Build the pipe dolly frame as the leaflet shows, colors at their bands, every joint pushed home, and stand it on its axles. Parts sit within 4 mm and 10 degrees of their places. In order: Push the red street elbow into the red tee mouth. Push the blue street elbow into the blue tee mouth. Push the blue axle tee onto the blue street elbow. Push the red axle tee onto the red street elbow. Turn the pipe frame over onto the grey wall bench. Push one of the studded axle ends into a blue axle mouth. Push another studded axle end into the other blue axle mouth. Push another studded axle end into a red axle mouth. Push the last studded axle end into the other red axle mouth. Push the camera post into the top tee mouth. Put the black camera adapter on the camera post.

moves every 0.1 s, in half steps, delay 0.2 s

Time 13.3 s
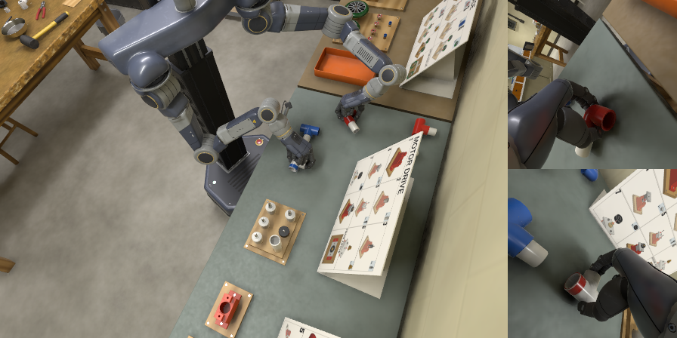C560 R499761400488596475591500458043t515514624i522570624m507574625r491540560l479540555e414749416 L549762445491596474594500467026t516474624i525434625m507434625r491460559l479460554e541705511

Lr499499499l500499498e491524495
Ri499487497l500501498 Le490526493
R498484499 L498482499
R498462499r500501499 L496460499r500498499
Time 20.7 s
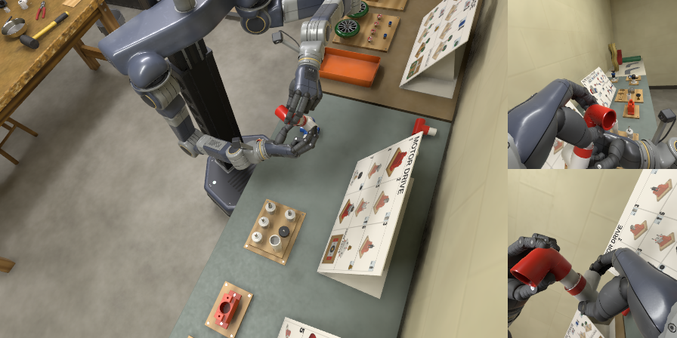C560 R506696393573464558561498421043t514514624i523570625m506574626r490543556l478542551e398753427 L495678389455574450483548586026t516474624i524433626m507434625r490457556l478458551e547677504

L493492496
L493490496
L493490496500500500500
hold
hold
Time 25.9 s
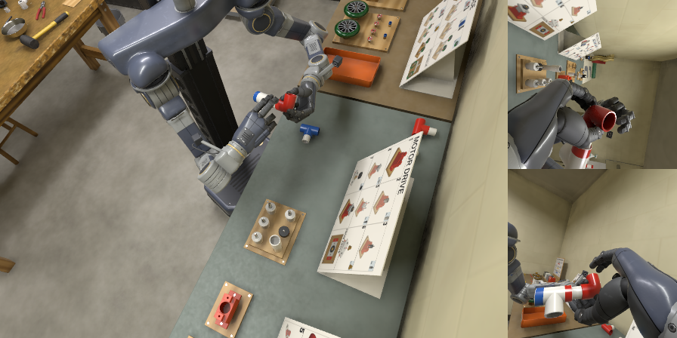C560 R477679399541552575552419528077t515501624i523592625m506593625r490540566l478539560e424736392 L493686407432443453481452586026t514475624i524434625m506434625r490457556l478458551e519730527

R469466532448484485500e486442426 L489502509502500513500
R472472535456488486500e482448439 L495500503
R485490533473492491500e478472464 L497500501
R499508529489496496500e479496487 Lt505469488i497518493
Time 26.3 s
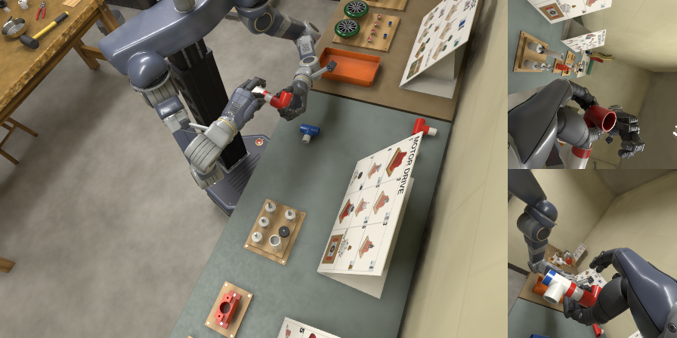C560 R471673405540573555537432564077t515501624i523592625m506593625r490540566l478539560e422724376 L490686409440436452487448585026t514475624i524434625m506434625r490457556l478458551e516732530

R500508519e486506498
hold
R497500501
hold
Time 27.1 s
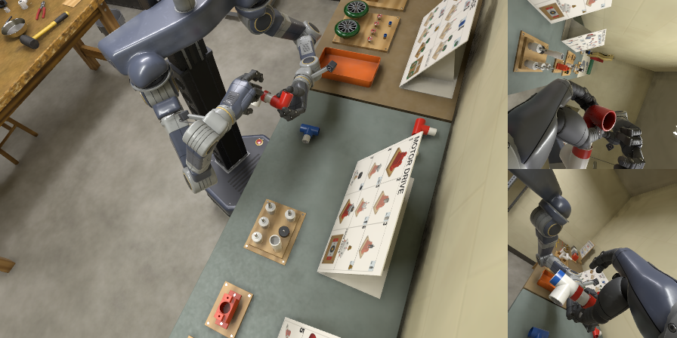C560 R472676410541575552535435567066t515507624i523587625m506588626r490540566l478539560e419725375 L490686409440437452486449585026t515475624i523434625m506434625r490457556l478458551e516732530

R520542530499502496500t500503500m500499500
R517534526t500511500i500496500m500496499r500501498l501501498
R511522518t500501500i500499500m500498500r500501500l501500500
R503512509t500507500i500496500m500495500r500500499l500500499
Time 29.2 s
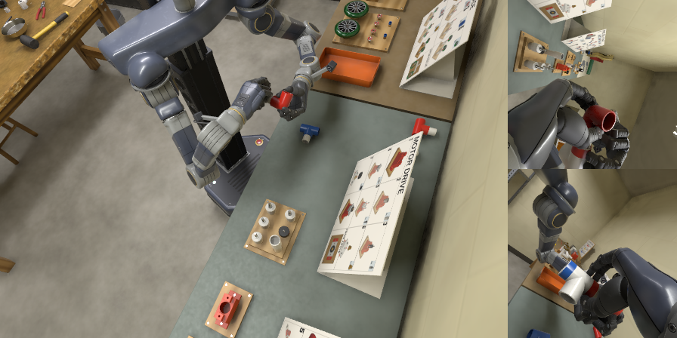C560 R476686417544574551533434567029t515525624i524571625m506568625r490540565l479539559e417733383 L490686409440437452486449585026t514475624i523434625m506434625r490457556l478458551e516732530

Rt503531489i499484496m499484494r500500497l501501498
Rl500500498
Rr500500497l500500498 Lt506469489
Rt502531488l500500498
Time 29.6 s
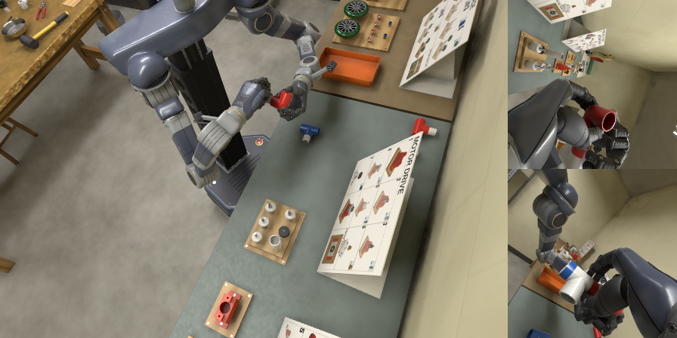C560 R476686417544574551533434567027t515527624i524570625m506568625r490540561l479540556e417733383 L490686409440437452486449585026t514475624i523434625m506434625r490457556l478458551e516732530

Rr500501497l500501498 Le516484503
Le531468508
Le533464509
Rr499501498l500501498 Le530468505
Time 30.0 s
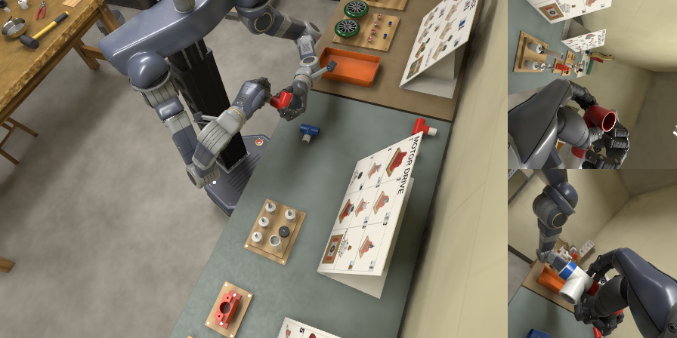C560 R476686417544574551533434567027t515527624i524570625m506568625r490541558l479540553e417733383 L490686409440437452486449585026t514475624i523434625m506434625r490457556l478458551e519728531

Le528470505
Le527470502
Le520474502
hold
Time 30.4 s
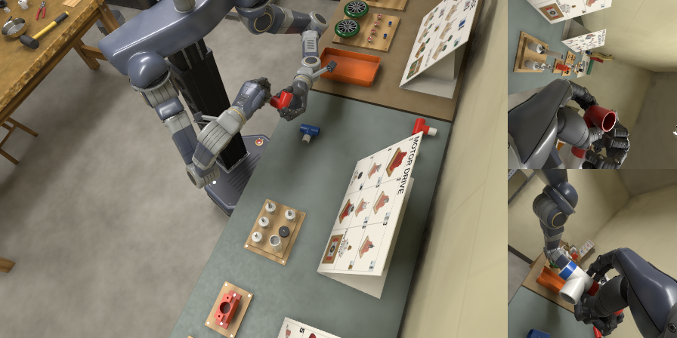C560 R476686417544574551533434567027t515527624i524570625m506568625r490542556l478541551e417733383 L490686409440437452486449585026t514475624i523434625m506434625r490457556l478458551e525722532

hold
hold
L497500501t505475492i498515495m500512496
Lt502490498i499506499m500505499
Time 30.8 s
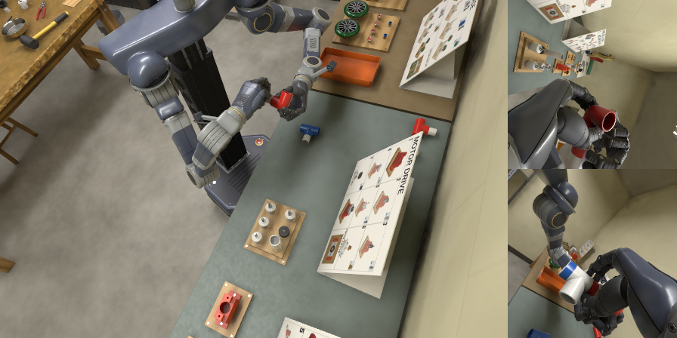C560 R476686417544574551533434567027t515527624i524570625m506568625r490542556l478541551e417733384 L490686409440437452486449585026t515475624i523434625m506434625r490457556l478458551e526720532

Lt500501500i500499500m500499500
Lt500502500i500498500m500498500
Lt500502500i500497500m500497500
Lt500503500i500496500m500496500
Lt501510500i500489500m500490500r500501502l500501501
Lt501514500i500488500m500487500r500502506l500502505
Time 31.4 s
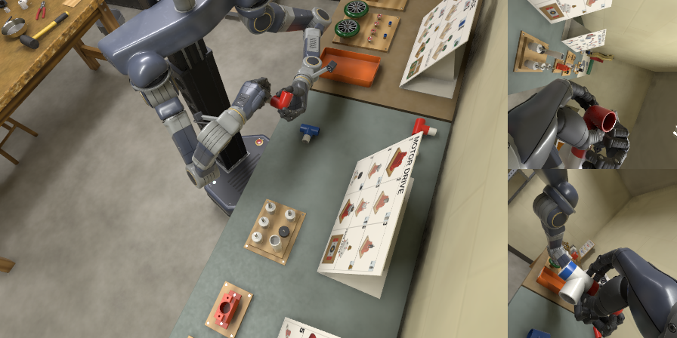C560 R476686417544574551533434567027t515527624i524570625m506568625r490542556l478541551e417733384 L490686409440436452487449585034t514479624i524430626m507430625r490457556l478458551e526720532

Lt501509500i500491500r500501504l500501504
Lt500503500l500500504
Lr500500502l501501504
Lt500499500l501501504
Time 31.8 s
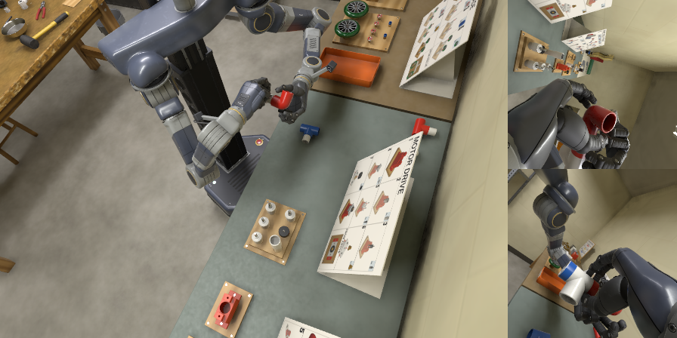C560 R476686417544574551533434567027t515527624i524570625m506568625r490542556l478541551e417733384 L490686409440436452487449585057t515490624i524418626m507418625r490459561l478460555e526720532

Lr500500502
Lr500500502
Lr500500502
Lr500500502
hold
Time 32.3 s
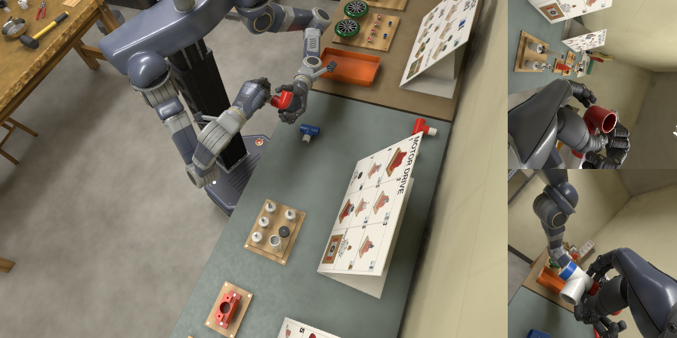C560 R476686417544574551533434567027t515527624i524570625m506568625r490542556l478541551e417733384 L490686409440436452487449585057t515489624i524418626m507418625r490459565l479461559e526720532

Lr500501501
L499500502r500501501
L509510511
L525524521e467522525
R499498502 L550536529496504486500e455534523
R500498500499500497500 L573542534491510470500e460538506
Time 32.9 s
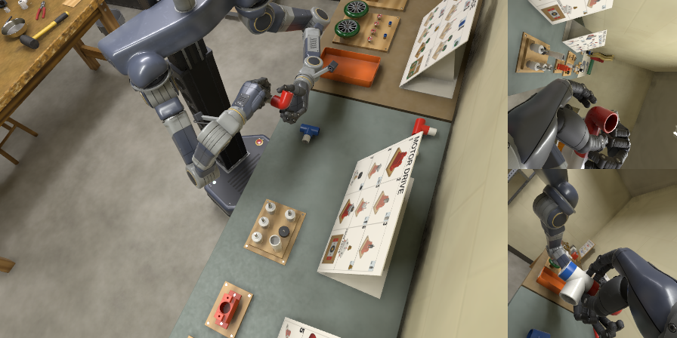C560 R476686417544574551533434567027t515527624i524570625m506568625r490542556l478541551e417733384 L493689411440436452486448585057t515489624i524418626m507418625r490460566l479461559e522722535

R516500490493504496500 L588540533487516454500e484532478
R535502477485508493500 L592536527484520445500
R553504467473516487500 L586528521484522440500
R566504458460526481500 L580518519482524439500
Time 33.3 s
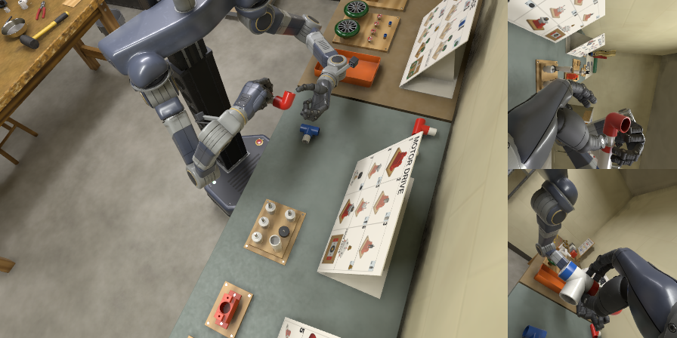C560 R481686414547575546533437570027t515527624i524570625m506568625r490542556l478541551e419732382 L511699418418455464481461590057t515489624i524418626m507418625r490460566l479461559e519728532

R570506458451532476500 L572512517480524439500
R568506459447534475500 L567510513480522439500e562440451
R568506459446534472500t504531488i497484495m500484494r500501500 L562512509482522439500e558434451
R570508459446534472500 L559514506482522439500e548438448
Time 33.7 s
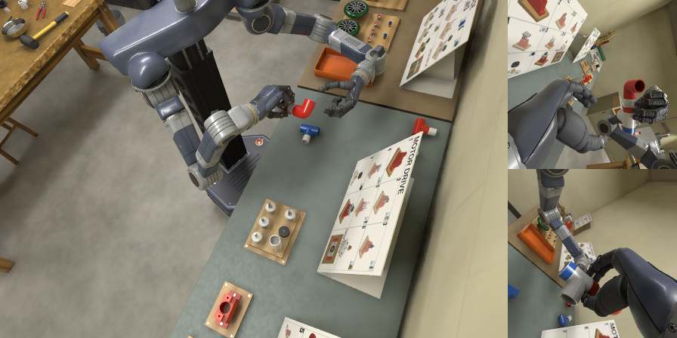C560 R497688403565576507542457580027t514527624i524570625m506568625r490542556l478541551e422727379 L527705423402495483485482597057t515489624i524418626m507418625r490460566l479461559e533717522

R572510458447534475500 L556518501482522439500e540444448
R573510456453530476500 L555520499482522439500e533444450
R560508463464522480500 L552520496482522439500
R543506472477514486500 L549522493482520439500
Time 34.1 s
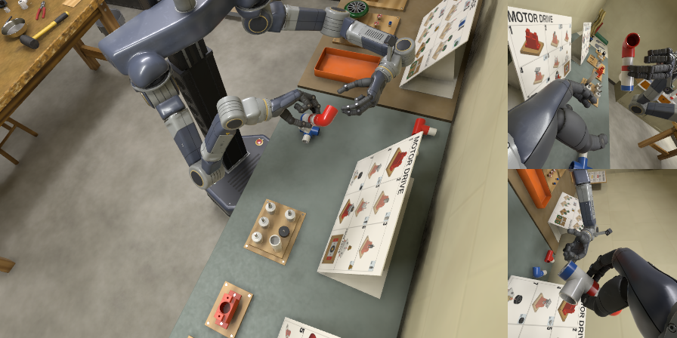C560 R514690392574557463556480581027t515527624i523570625m507568625r490543556l478541551e423728380 L541711424408538498498500600057t515489624i524418626m507418625r490460566l479461559e542704512

R522502484487506494500 L545528489482520439500
L543530484482522438500
R497498501 L540532479482522438500e508468475
L541534477482522439500e506472481
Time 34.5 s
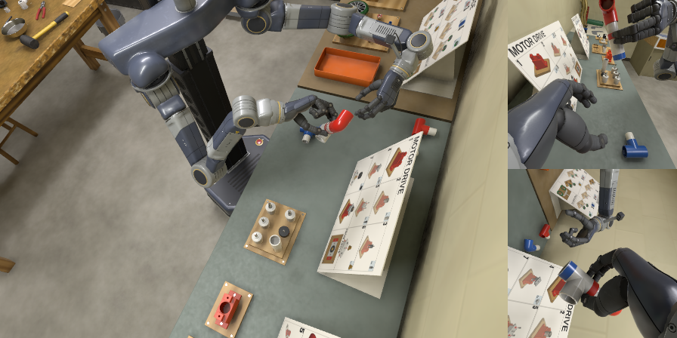C560 R521690387574548453560486579027t515527624i523570625m507568625r490543556l478541551e424728381 L554718422435576503517511598057t515489624i524418626m507418625r490460566l479461559e545696503

L540540473484522440500
L538544468482520439500
L539548464482520439500
L543554463482520439500
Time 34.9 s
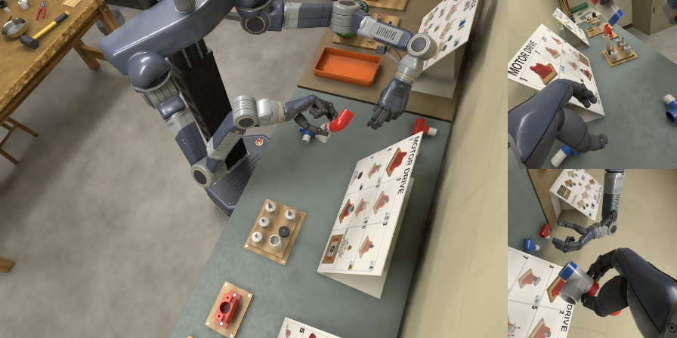C560 R521690387574548453559486579027t515527624i523570625m507568625r490543556l478541551e424728381 L565728415475597499538511592057t515489624i524418626m507418625r490460566l479461559e546692500

L544560462482520444500e495518490
L544564462484518451500e495520484
L534558473491510468500
L519546485497504484500
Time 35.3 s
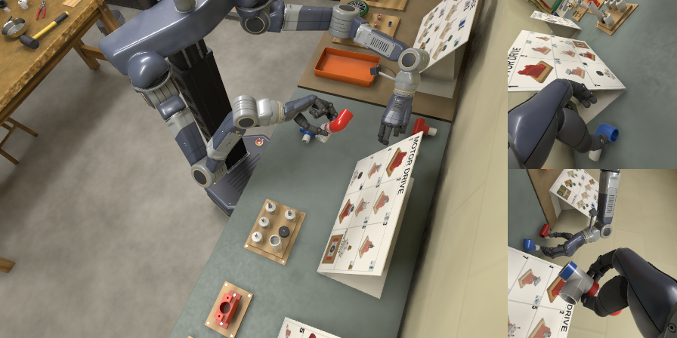C560 R521690387574548453559486579027t515527624i523570625m507568625r490543556l478541551e424728381 L577741406516598487554503584057t515489624i524418626m507418625r490460566l479461559e545696498

L506526494
hold
L497498501498500499500
hold
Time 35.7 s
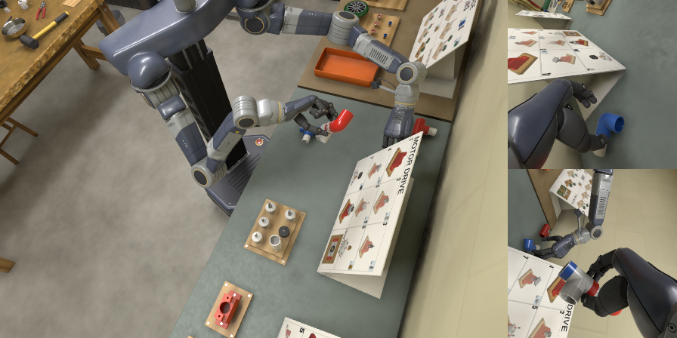C560 R521690387574548453559486579027t515527624i523570625m507568625r490543556l478541551e424728381 L580748404522596485556500583057t515489624i524418626m507418625r490460566l479461559e544699495

hold
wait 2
L496496501
hold
hold
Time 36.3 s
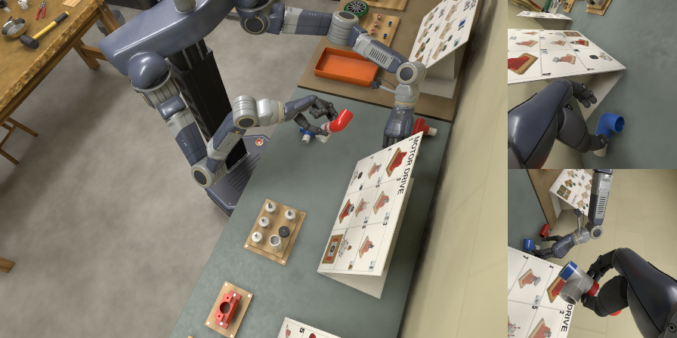C560 R521690387574548453559486579027t515527624i523570625m507568625r490543556l478541551e424728381 L580748404522596484556500583057t515489624i524418626m507418625r490460566l479461559e544699496

hold
L502514492
L509532484
L512548481
L513554485501502498500
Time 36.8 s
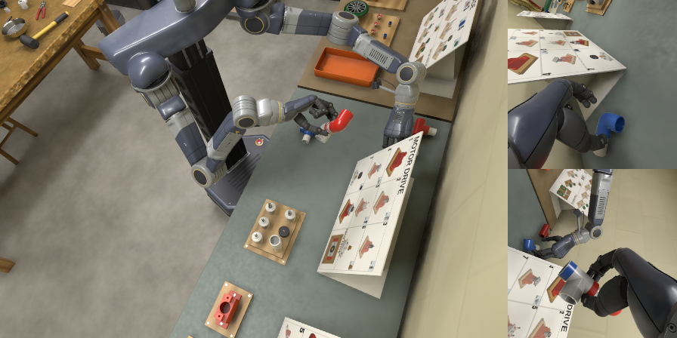C560 R521690387574548453559486579027t515527624i523570625m507568625r490543556l478541551e424728381 L581750403522596485556500583057t515489624i524418626m507418625r490460566l479461559e543700493

L509544490
L504528495
L500512500
L497502501
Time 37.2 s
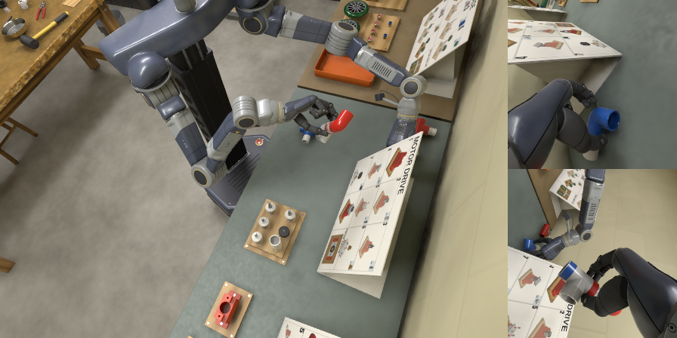C560 R521691387574548453559486579027t515527624i523570625m507568625r490543556l478541551e424728381 L584761400522596485557500582057t515489624i524418626m507418625r490460566l479461559e541703485

hold
hold
Lt500495500i500505500m500505500
hold
Lt500495500i500505500m500505500
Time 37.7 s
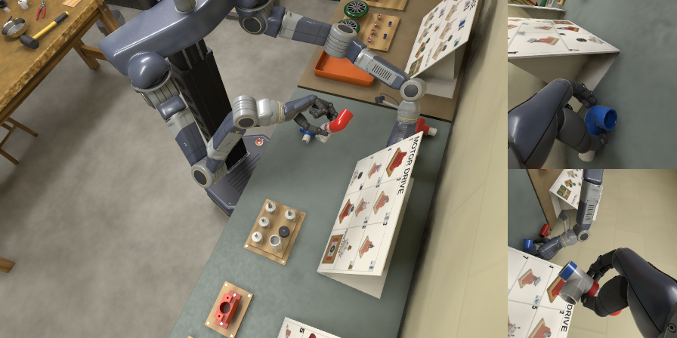C560 R521690387574548453559486579027t515527624i523570625m507568625r490543556l478541551e424728381 L584762400523596485557500582054t515488624i524419626m507419625r490460566l479461559e541703485

Lt500496500i500505500m500505500
Lt500496500i500505500m500505500
Lt500496500i500506500m500505500
Lt500496500i500506500m500505500
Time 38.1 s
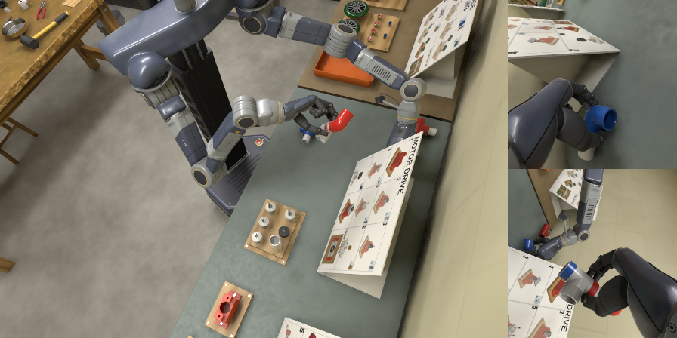C560 R521690387574548453559486579027t515527624i523570625m507568625r490543556l478541551e424728381 L584762400523596485557500582042t515483624i524426626m507426625r490460566l479461559e541703485

Lt500496500i500506500m500505500
Lt500496500i500506500m500505500
Lt500496500i500506500m500505500
Lt500501500i500501500m500505500
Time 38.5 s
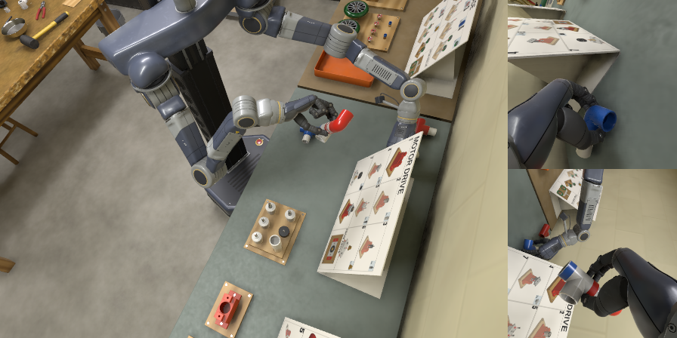C560 R521690387574548453559486579027t515527624i523570625m507568625r490543556l478541551e424728381 L584762400523596485557500582032t515479625i524432626m506432625r490460566l479461559e541703485

Rt503531488i499485496 Li500500499m500503500
Lt501486497i499509498m500505498r500500499l500500499
Lt502473493i498514496m499509496r500500497l500500497
Lt502474493m499509496l501500497
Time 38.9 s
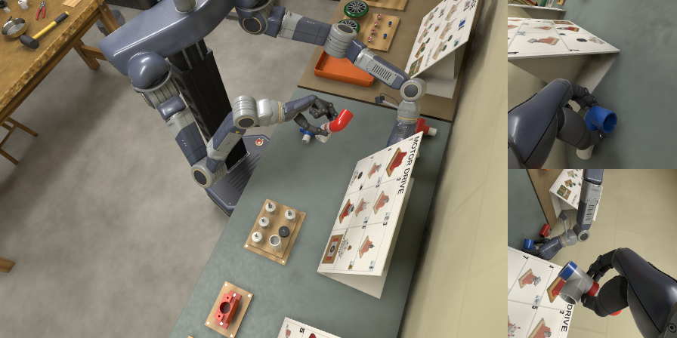C560 R521690387574548453559486579027t515527624i524570625m507568625r490543556l478541551e424728381 L584762400523596485557500582029t515479624i524434626m507436626r490460566l479461559e541703485

Lt502475493i498514496m499510496r500500497
Lm500511495r500500497l501499498
Lt502475493i498515495l501499498
Lt502474492r500500497l500500498
